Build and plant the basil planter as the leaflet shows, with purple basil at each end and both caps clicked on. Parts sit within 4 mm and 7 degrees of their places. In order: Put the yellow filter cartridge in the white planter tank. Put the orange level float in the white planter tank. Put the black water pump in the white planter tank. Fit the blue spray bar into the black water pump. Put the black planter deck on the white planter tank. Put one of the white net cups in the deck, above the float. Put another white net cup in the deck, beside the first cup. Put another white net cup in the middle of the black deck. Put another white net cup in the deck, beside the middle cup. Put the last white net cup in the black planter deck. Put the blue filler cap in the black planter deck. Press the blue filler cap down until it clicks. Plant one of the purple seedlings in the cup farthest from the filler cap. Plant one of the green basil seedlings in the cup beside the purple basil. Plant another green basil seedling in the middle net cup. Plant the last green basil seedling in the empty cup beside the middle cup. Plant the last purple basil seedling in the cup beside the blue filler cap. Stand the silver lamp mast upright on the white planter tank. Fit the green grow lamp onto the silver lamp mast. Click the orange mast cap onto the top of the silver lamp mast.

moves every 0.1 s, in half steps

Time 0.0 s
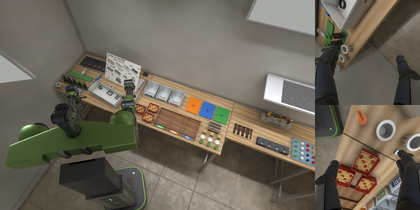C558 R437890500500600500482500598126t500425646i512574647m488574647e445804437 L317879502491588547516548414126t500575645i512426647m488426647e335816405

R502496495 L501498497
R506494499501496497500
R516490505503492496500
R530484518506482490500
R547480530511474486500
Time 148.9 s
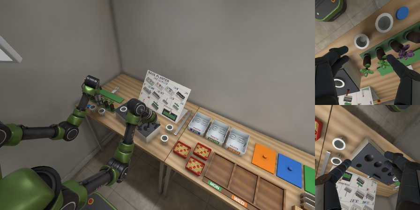C544 R490686395491598517401493490073t500454646i512545647m488544647e452694331 L388701469500600499464501593084t500552646i512450647m488450647e363694390

L365528525501480502500
L392536520500484500500
L424538513500488500500
L456528506
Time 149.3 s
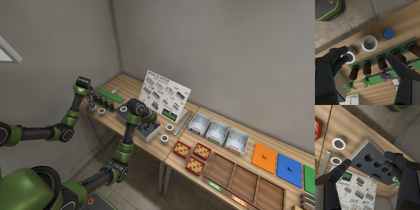C544 R490686395492598517401493490073t500454646i512545647m488544647e452694331 L372707472500600499456501590084t500552646i512450647m488450647e354698389

L480516500501496502500
hold
hold
hold
hold
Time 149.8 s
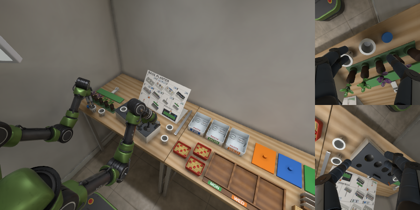C544 R490686395492598517401493490073t500454646i512545647m488544647e452694331 L370709472499600499455500589084t500552646i512450647m488450647e353699388

hold
hold
L502498499
hold
hold
L500498497
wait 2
L500518497502500499500t500496500i500505500m500505500
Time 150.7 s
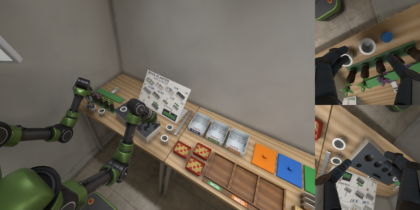C544 R490686395492598517401493490073t500454646i512545647m488544647e452694331 L370708472499600499455500589084t500552646i512450647m488450647e353699388

L500538497
L500558497m500505500
L500566497502500499500t500496500i500505500m500505500
L500564497t500496500i500505500m500505500
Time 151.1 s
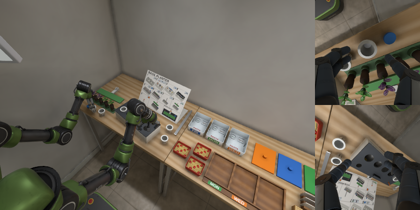C544 R490686395492598517401493490073t500454646i512545647m488544647e452694331 L370716472500600500455500589075t500547646i512455647m488455647e352701385

L500552497t500496500i500505500m500505500
L500532497t500496500i500505500m500505500
Lt500496500i500505500m500505500
L500504497t500495500i500505500m500505500
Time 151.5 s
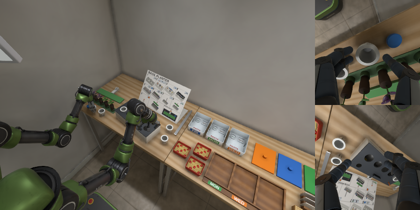C544 R490686395492598517401493490073t500454646i512545647m488544647e452694331 L371723472500600500455500589065t500543646i512461647m488461647e351703383

Lt500495500i500505500m500505500
Lt500495500i500505500m500505500
Lt500495500i500505500m500505500
Lt500495500i500505500m500505500
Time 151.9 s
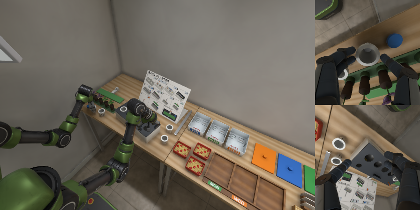C544 R490686395492598517401493490073t500454646i512545647m488544647e452694331 L371723472500600500455500589053t500537646i512466647m488467647e351703382

Lt500495500i500505500m500505500
Lt500494500i500505500m500505500
Lt500497499i500502499m500501499
Lt500494498i500504499m500504499
Lt500491498i500506499m500506499
